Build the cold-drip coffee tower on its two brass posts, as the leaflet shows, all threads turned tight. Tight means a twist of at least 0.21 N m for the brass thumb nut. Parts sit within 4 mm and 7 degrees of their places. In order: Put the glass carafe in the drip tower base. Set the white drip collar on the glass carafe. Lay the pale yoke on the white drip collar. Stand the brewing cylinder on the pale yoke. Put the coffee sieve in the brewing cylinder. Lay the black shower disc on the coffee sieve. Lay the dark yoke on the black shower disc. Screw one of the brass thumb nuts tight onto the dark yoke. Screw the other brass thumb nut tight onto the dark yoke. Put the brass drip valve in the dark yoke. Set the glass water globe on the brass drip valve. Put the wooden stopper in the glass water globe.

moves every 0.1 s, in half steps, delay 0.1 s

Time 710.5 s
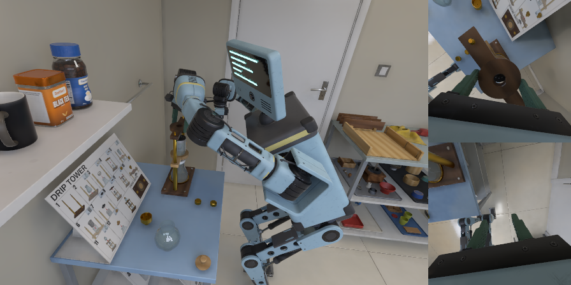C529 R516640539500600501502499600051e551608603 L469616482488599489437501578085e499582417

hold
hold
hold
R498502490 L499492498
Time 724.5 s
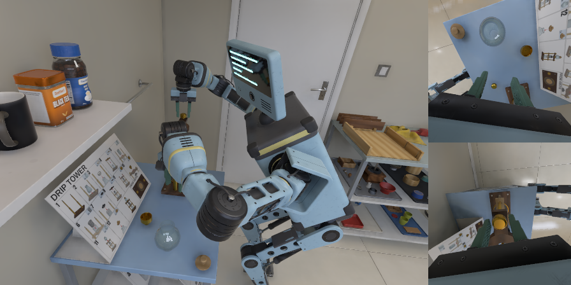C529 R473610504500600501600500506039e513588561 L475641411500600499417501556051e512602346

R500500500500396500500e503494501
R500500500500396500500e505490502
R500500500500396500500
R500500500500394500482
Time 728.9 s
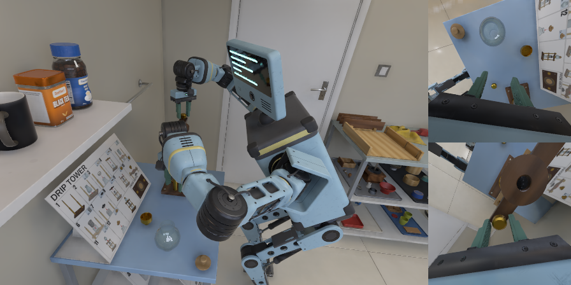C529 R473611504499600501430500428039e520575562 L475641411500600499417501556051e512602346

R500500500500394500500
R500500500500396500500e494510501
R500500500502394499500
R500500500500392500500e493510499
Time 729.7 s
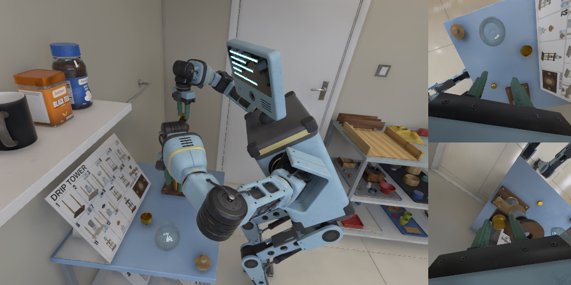C529 R473611504501600501570500429039e516583562 L475641411500600499417501556051e512602346

R500500500502392499500
R500500500499390498500e493514499
R500502500499390498500
R500500500500392500500
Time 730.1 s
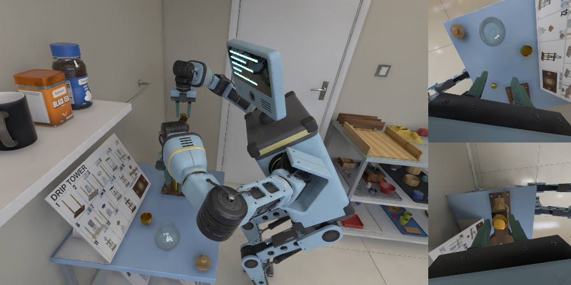C529 R473611504500600502599499514039e514587562 L475641411500600499417501556051e512602346

R499500498502394499500e494512496
R500500500502394499500e504490500
R500500500500394500500
R501498502500396500482
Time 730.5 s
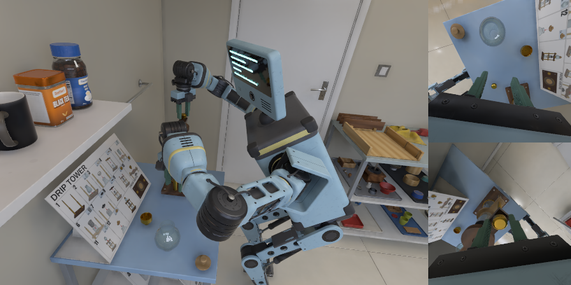C529 R473611504500600502557498582039e513588561 L475641411500600499417501556051e512602346

R500502500501428497500e497506497
R499502498502476499500
R500500500500534500500e507484501
R500500500500582500500
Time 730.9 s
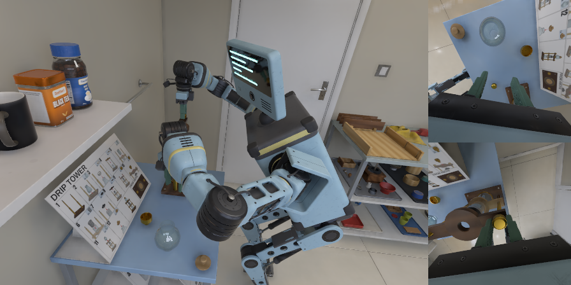C529 R473611504500600502509498600029e513589561 L475641411500600499417501556051e512602346

R500500500501604502500
R500502500501610502500
R500502500501610502500e512478501
R500502500501608502500
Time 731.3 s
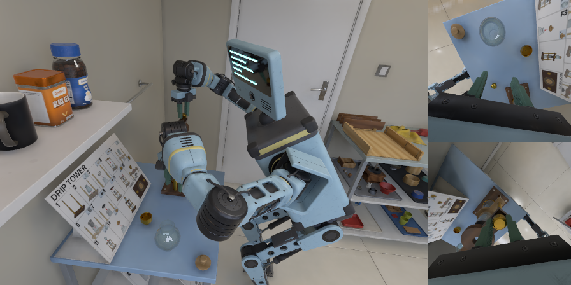C529 R473611504500600502573498569029e514585562 L475641411500600499417501556051e512602346

R500502500501610502500
R500502500501608502500
R500502500501610502500e512480501
R500502500499610503500
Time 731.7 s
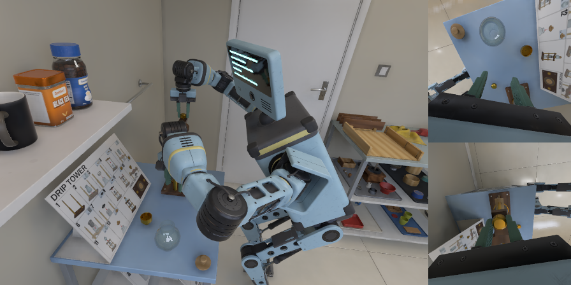C529 R473611504501600502600499493029e516581562 L475641411500600499417501556051e512602346

R500502500501608502500
R502502499501608502500e513480499
R502502499501608502500
R502502499501608502500e515474495
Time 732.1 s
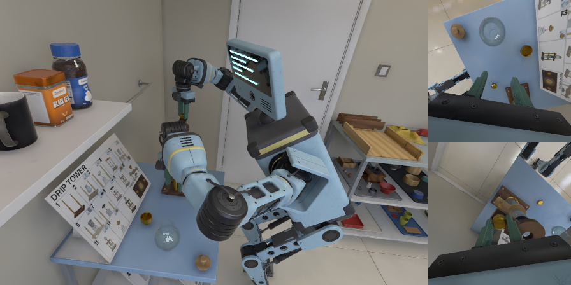C529 R473611504501600501561500421029e519577562 L475641411500600499417501556051e512602346

R502502499501608502500
R502502499501610502500
R501502497502610499500
R501502497502608499500e515474489
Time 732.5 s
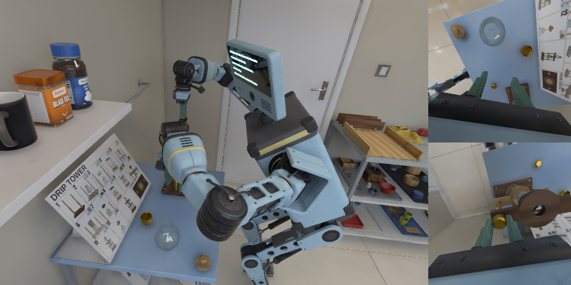C529 R472611504500600500482500402029e522572561 L475641411500600499417501556051e512602346

R501502497501610502500
R501502497501608502500
R501502497500608500500
R501502497500606500500e503494497
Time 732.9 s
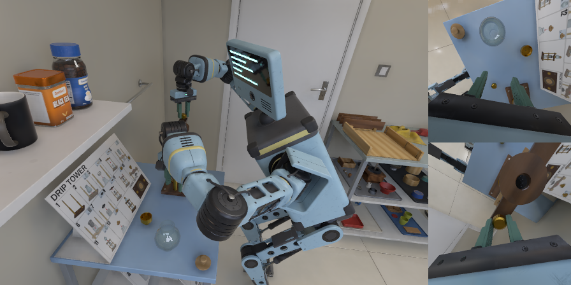C529 R472611505500600501415500447029e526567559 L475641411500600499417501556051e512602346

R501502497500572500500
R501502497500528500500
hold
hold
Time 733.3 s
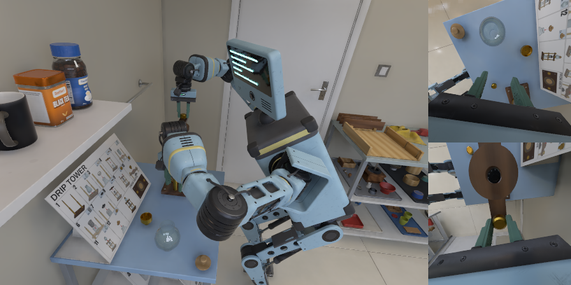C529 R473611505500600501400500497028e526565558 L475641411500600499417501556051e512602346

R500500500500500500500
hold
hold
hold
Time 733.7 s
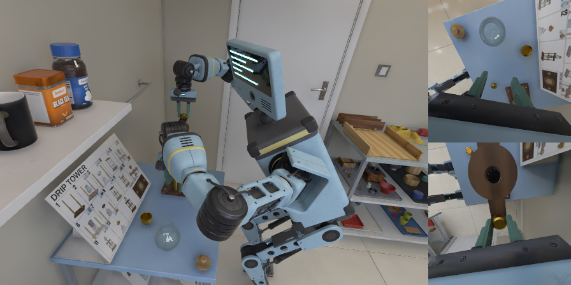C529 R473611505500600501400500499028e526565559 L475641411500600499417501556051e512602346

R499500498500500500511
R501502497500492500500e490514507
R501502497500452500500e472542517
R498500501500412500500
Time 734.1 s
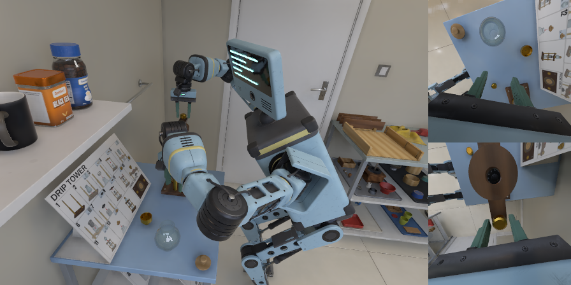C529 R473611504500600501400500496039e525567559 L475641411500600499417501556051e512602346

R499500503500396500500
R500500500500392500500
R500500500500390500500
R500500500500390500500
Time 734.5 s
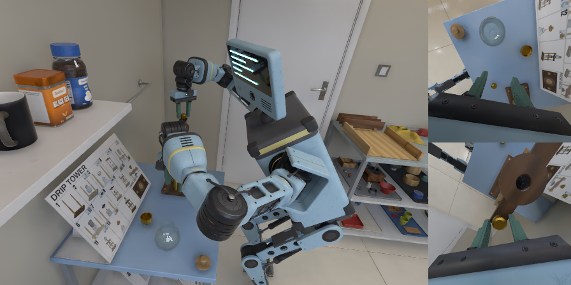C529 R473611504500600501429500430039e521575562 L475641411500600499417501556051e512602346

R500500500500394500500
R500500500502396499500e494512501
R500500500502394499500
R500500500500394500500e494512501
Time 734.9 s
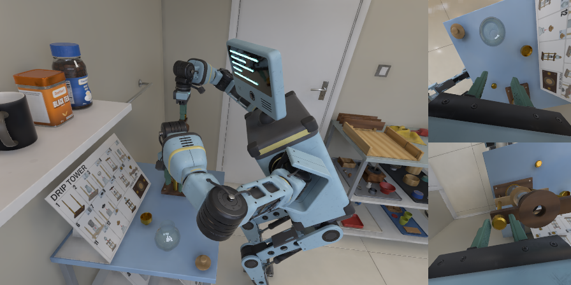C529 R473611504500600501503501400039e518579562 L475641411500600499417501556051e512602346

R500502500500392500500
R500500500500390500500
R500500500500392500500
R500500500500390500500
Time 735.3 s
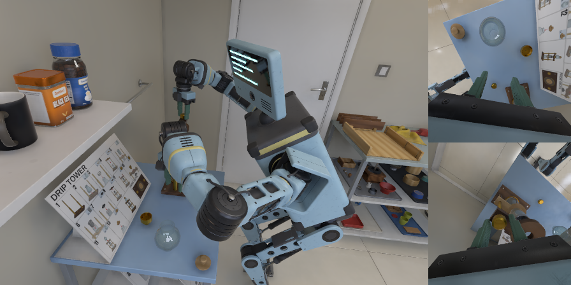C529 R473611504500600501568501427039e516583562 L475641411500600499417501556051e512602346

R500500500502392499500e492512497
R500500500502390499500
R500500500502390499500
R500502500500390500500
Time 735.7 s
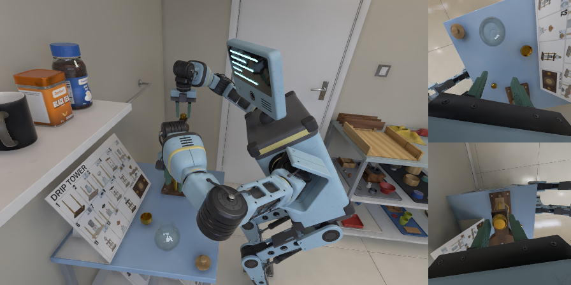C529 R473611504500600501599500512039e514586562 L475641411500600499417501556051e512602346

R500500500500394500500
R500500500502396499500e502496499
R500500500502394499500e504490500
R500498500502394499482
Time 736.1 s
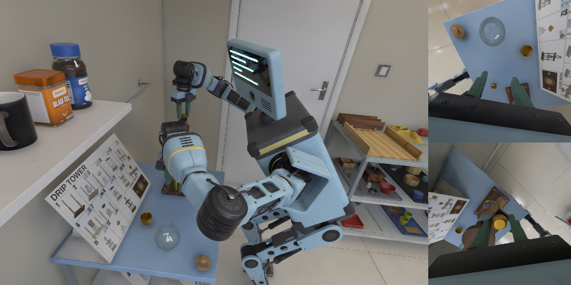C529 R473611504500600501559499581039e513589562 L475641411500600499417501556051e512602346

R500500500500430500500e497504499
Re503494501
R499502498500534500500
R499502498500582500500e509482500
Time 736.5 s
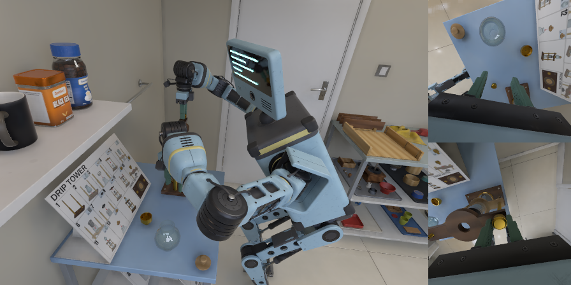C529 R473611504499600502511499599029e513588562 L475641411500600499417501556051e512602346

R499502498500604500492
R500502500500610500500
R500502500498608501500
R500502500498610501500e511482504
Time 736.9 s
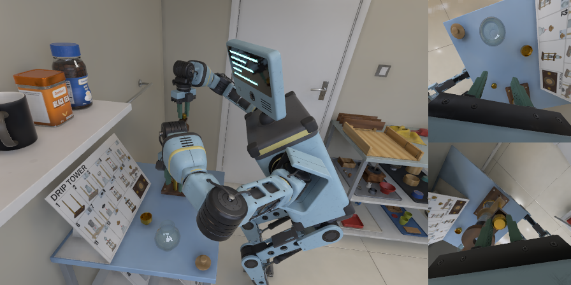C529 R473611504500600502574499567029e515585562 L475641411500600499417501556051e512602346

R499502498498608501500
R499502498498610501500
R500502500499608503500e513476501
R500502500499608503500
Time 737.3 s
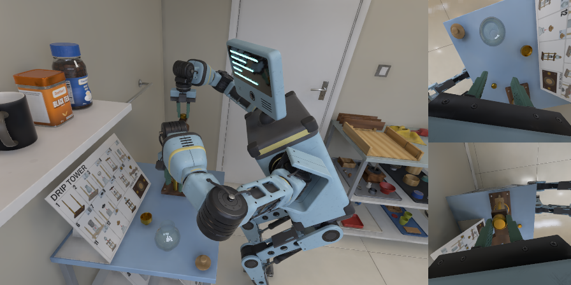C529 R473611504500600501600500501029e517581562 L475641411500600499417501556051e512602346

R500502500501610502500
R500502500500610500500
R502502499501610502500e514478498
R502502499501608502500
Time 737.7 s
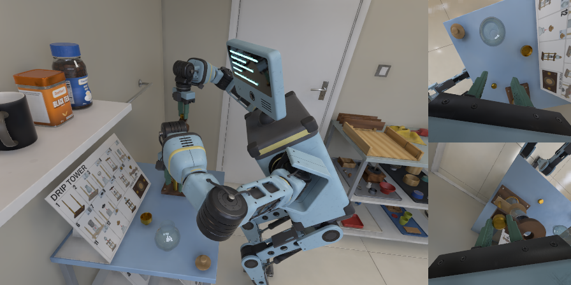C529 R473611504500600501567501426029e519577562 L475641411500600499417501556051e512602346

R501502497500608500500
R501502497500608500500e515476493
R501502497500608500500
R501502497500608500500
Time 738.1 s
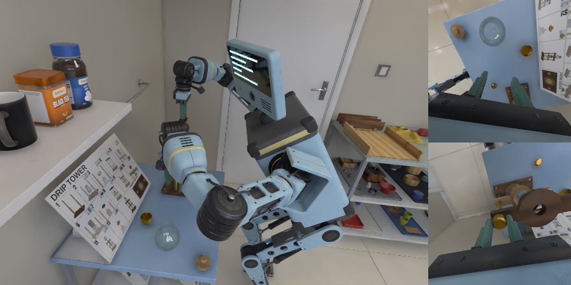C529 R472611504500600501480501402029e523572561 L475641411500600499417501556051e512602346

R501502497500608500500e516474491
R501504497500610500500
R501504497501610502500e510486493
R501504497501606502500e504496498
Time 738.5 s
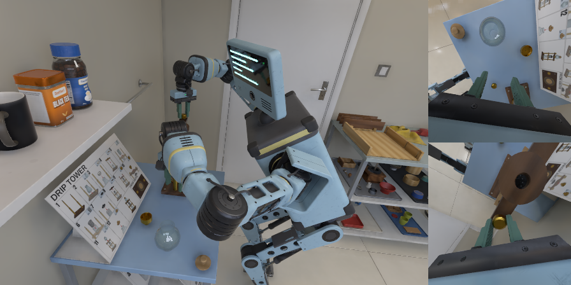C529 R472611505500600501420501440029e526566559 L475641411500600499417501556051e512602346

R501502497498572501500
R501502497498528501500
hold
hold
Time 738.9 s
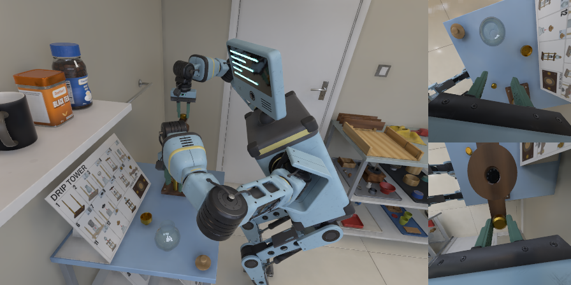C529 R473611505500600501400500499029e526565558 L475641411500600499417501556051e512602346

R500500500500500500500
hold
hold
hold
